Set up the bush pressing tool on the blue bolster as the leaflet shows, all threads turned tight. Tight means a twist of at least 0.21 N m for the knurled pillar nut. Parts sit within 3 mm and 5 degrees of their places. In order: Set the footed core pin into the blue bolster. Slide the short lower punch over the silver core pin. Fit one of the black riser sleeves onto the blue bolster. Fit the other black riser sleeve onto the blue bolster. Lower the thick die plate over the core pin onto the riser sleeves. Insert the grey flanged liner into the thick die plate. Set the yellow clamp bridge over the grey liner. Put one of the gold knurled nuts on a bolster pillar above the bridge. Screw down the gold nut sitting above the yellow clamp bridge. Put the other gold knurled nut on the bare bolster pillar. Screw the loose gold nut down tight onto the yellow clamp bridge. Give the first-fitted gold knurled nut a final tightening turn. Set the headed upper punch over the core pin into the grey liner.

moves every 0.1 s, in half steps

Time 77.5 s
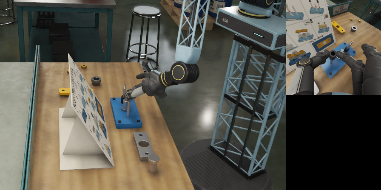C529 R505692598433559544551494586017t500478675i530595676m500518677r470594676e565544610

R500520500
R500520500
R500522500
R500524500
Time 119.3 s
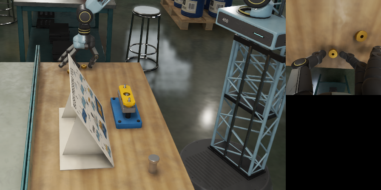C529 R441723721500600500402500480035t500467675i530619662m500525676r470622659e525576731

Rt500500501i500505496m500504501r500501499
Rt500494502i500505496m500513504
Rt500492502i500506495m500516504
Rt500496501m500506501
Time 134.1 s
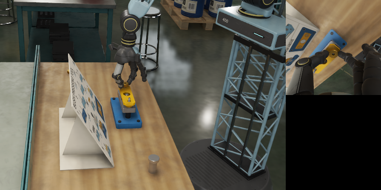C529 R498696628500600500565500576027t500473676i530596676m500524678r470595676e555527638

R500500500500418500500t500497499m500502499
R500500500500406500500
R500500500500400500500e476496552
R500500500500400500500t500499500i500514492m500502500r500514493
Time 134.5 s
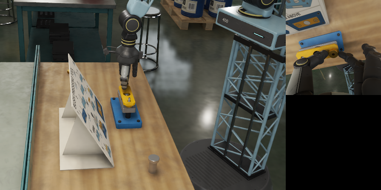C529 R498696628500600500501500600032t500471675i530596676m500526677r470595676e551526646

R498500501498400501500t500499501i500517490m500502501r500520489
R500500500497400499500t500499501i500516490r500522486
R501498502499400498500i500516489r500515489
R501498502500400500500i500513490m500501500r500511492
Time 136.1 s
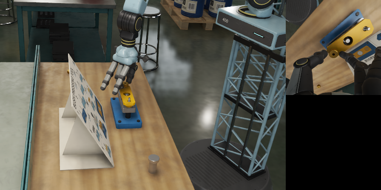C529 R498696628500600500450500413036t500470676i530624657m500529678r470625657e536532682

R500500500500492500500
R500500500
hold
R500500500500500500500
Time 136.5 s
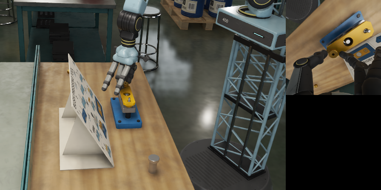C529 R498696628500600500453500412036t500470676i530624657m500529678r470625657e536532683

hold
R500500500
Rt500501500m500498500
Rt500504500m500495500
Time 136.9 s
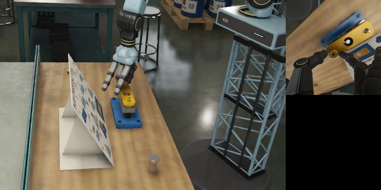C529 R498696628500600500454500411035t500470676i530624657m500528678r470625657e536533683

R501498502500502500500
Rt500504500m500495500
R500498500500504500500t500504500m500495500
R500500500500512500500t500504501m500500499
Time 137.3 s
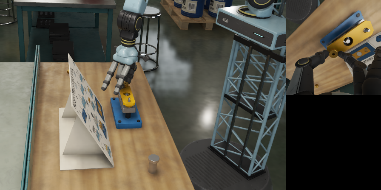C529 R498696628500600500451500413027t500474676i530624657m500524679r470625657e536532683

R500500500500528500500t500501500m500498499
R500500500500558500500t500506498i500497503m500487496r500498502
R502500499500588500500t500513495i500493506m500475491r500495505
R502500499500604500500t500518492i500493506m500470487r500491508e517484452
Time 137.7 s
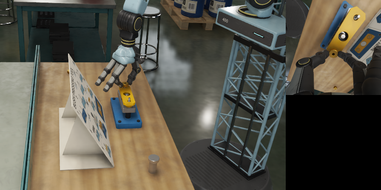C529 R498696628500600500416500445024t500475676i530620661m500522678r470621660e538530677

R502500499500606500500i500492506r500492507
R500500500500606500500t500519493i500492506m500471488r500492506
R500498500500606500500i500492506r500492506
R502498499500606500500i500492505
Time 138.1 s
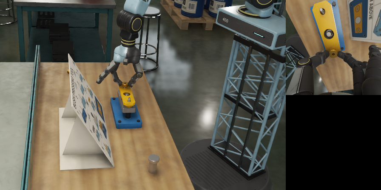C529 R498696628500600500402500520023t500475675i530611668m500522678r470609669e542527666

R500498500500604500500i500492505r500498501
R499498498502604499500i500492505e519494453
R499498498502606499500i500492504
R500500500500606500500r500497502
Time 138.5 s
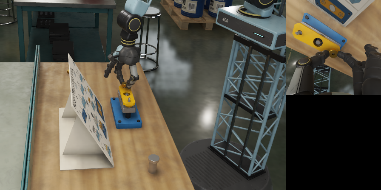C529 R498696628501600500444500583023t500475676i530601674m500522678r470608670e546526656

R500500500500606500500i500496502r500495503
R500498500500604500500i500495502
R500500500500604500500
R500500500503606501500e524502452
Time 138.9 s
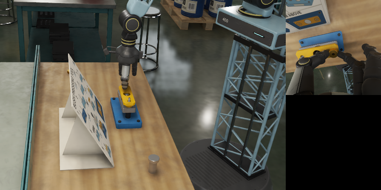C529 R498696628500600499517501599023t500475676i530595676m500522678r470603673e551526646

R498498501502604499500m500472488r500498501
R498500501500590500500
R498500501500570500500
R500498500501540502500
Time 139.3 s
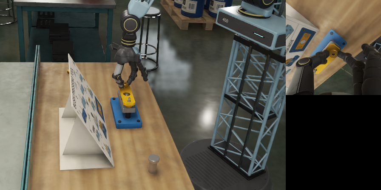C529 R498696628500600500570500572023t500475676i530595676m500522678r470602674e555527638

Rr500498501
R499498503500500500500
hold
hold
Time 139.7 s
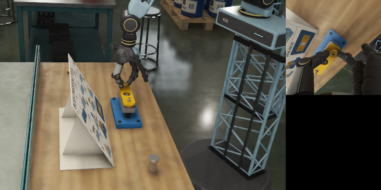C529 R498696628500600500571500570023t500475676i530595676m500522678r470600674e555527637

Rt500514495m500478492r500499500
R499500503500498500500t500505499m500492498
R499500503500492500500t500499500m500501500r500501500
R499500503500484500500
R501500502500462500500t500499500
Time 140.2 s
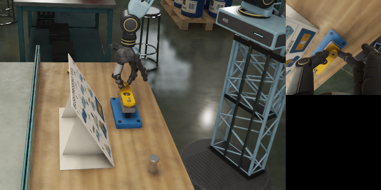C529 R498696628500600500568500574027t500473676i530595676m500524678r470601674e555527637

R500500500500438500500m500500499
R500500500500418500500t500498499m500502499
R500500500500406500500t500496499m500504499
R500500500500400500500m500503500
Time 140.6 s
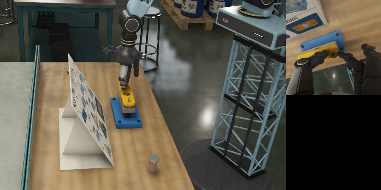C529 R498696628500600500510500600032t500471675i530595676m500526677r470601675e552526644

R500500500498400501500t500498500i500507497m500503501r500505497
R500500500497400499500i500518490r500510493e476498555
R501500502499400498500i500520488r500511492e476500555
R501500502500400500500i500518488r500513491
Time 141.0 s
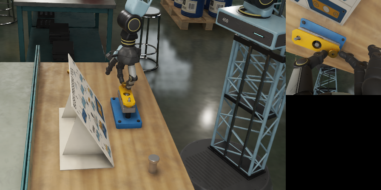C529 R498696628500600500440500580036t500469675i530612666m500528678r470610668e547526654

R500500500500400500500i500513490r500515489
R500498500500400500500i500509493r500512491e478506551
R500500500500400500500r500507494
R500500500499402498500i500503498
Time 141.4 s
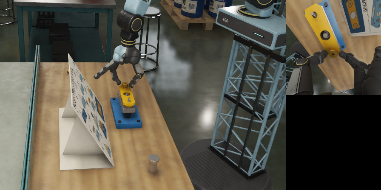C529 R498696628500600500404500528036t500469675i530623658m500528678r470624658e543527663

R500500500499402498500i500501499
R498500501500402500500r500502498
R501500502500400500500e480514555
R502500499500400500500i500503497r500503497
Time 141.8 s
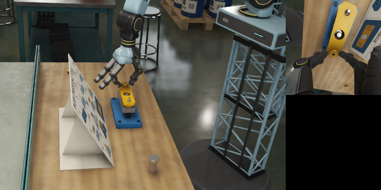C529 R498696628500600501414500449036t500469675i530621660m500528678r470622659e539529673

R498500501499404498500
R498500501499426498500
R500500500498450501500
R502500499498470501500
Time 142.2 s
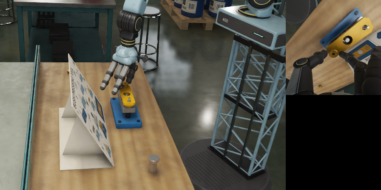C529 R498696628500600500448500414036t500469675i530622660m500528678r470622659e536532682

R502500499500484500500
R500500500500492500500
hold
hold
Ri500503497m500498500r500502498
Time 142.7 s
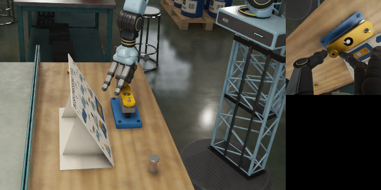C529 R498696628500600500453500412036t500469675i530622660m500528678r470622659e536532683

Rt500504501m500495500
Rm500495500
R500498500500504500500t500504500m500495500r500503497
R500498500500514500500t500506500m500499500
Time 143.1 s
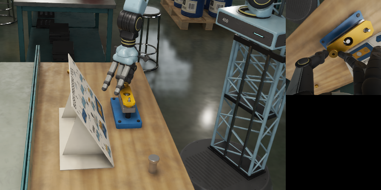C529 R498696628500600500452500412028t500473676i530621660m500524678r470621660e536532683

R500500500500528500500t500506500
R502500499500558500500t500501499m500498499e509492475
R502500499500588500500t500506497i500502498m500486495r500502498
R501500497500604500500t500513495i500498501m500476491r500499501
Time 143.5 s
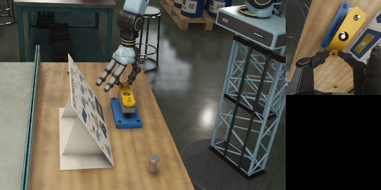C529 R498696628500600500416500445025t500475676i530620661m500523678r470620661e538530677

R501500497500606500500t500519493i500495504m500469487r500495504
R500498500500606500500i500494505m500471488r500493505
R500498500500606500500t500519493i500495504r500492506
R502498499500606500500i500496503r500492505e518490454
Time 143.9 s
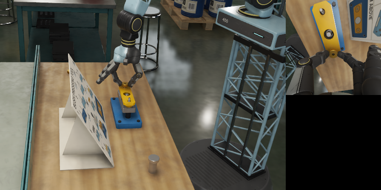C529 R498696628500600500402500520023t500476676i530612668m500522678r470612667e542527666

R502498499500606500500r500492505
R500498500500604500500
R500498500500604500500i500498501r500493504
R500498500500606500500
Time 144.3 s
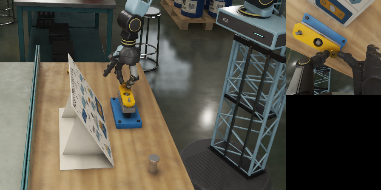C529 R498696628500600500436500577023t500476676i530609670m500522678r470605672e546526656

R500498500500606500500r500494503
R500498500502604499500i500497502r500496502e520500454
R500498500502604499500i500496503r500496502
R500500500500606500500
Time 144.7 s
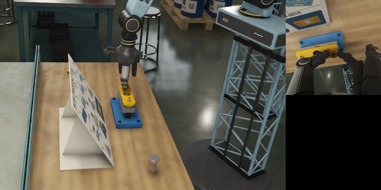C529 R498696628500600500507500600023t500476676i530606672m500522678r470599675e551526646

R500498500500604500500i500500499r500497501
R500498500500590500500i500503498
R500500500500570500500
R500498500501540502500r500499500
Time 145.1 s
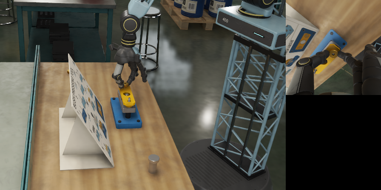C529 R498696628500600499570500572023t500476676i530605672m500522678r470596676e555527637

hold
hold
hold
Rt500509497i500501499m500485495
R500498500500498500500t500501500i500501500m500499500
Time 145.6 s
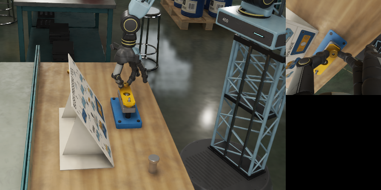C529 R498696628499600500571500570023t500476676i530605672m500522678r470595676e556527636

R500498500500492500500t500499500i500501500m500501500
R500500500500484500500
R501500502500462500500t500499499m500500499
R501500502500440500500e482494538
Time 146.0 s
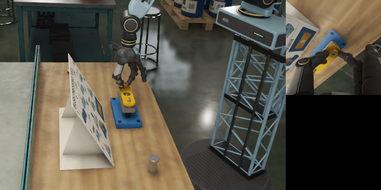C529 R498696628500600500561500579027t500474676i530605672m500525678r470595676e555527637

R501500502499418498500t500495500m500504500
R498500501499406498500
R500500500500400500500t500496500
R502500499498400501500t500498500i500509494r500513493
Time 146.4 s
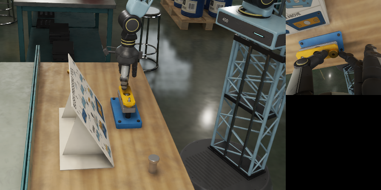C529 R498696628500600500500500600035t500470676i530605673m500528678r470595676e551526646

R502500499498400501500i500515489r500520489
R498500501500402500500i500511492r500520488
R500500500500402500500r500517488e478504551
R500500500499400498500i500505496r500511491
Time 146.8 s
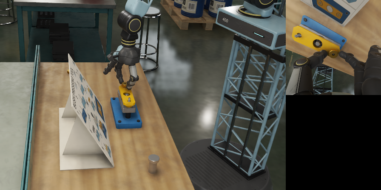C529 R498696627500600500434500575036t500469676i530615665m500528678r470617663e546526656

R499498503499400498500r500507494
R499500503500400500500i500505496r500504497
R502500499500400500500i500505495
R502500499500400500500i500505495
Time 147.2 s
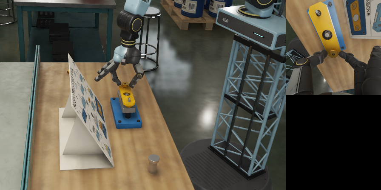C529 R498696628500600500401500510036t500469676i530620661m500528678r470625657e542527665

R498500501500402500500e478514556
R498500501499402498500i500503497
R498500501499402498500
R501500502500404500500i500503497
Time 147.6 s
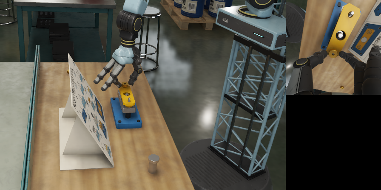C529 R498696628500600500419501442036t500469676i530618663m500528678r470625657e538530677

R502500499500426500500i500503497
R500500500500450500500i500503497
R498500501500470500500
R500500500500482500500i500505496
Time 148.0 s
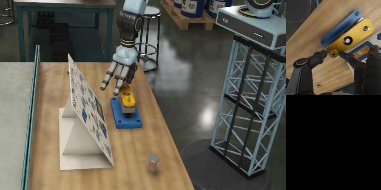C529 R498696628500600501450501414036t500469676i530615665m500528678r470625657e536532682

Ri500506495
R502500499500498500500
Ri500505496
Ri500505496
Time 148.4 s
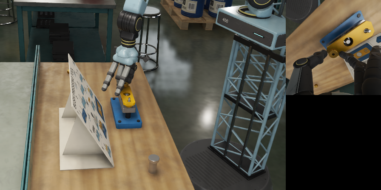C529 R498696628500600501453501412036t500469676i530619662m500528678r470625657e536533682

Ri500505496
Ri500503497
Rt500501500m500498500
Rt500505500i500502498m500495500
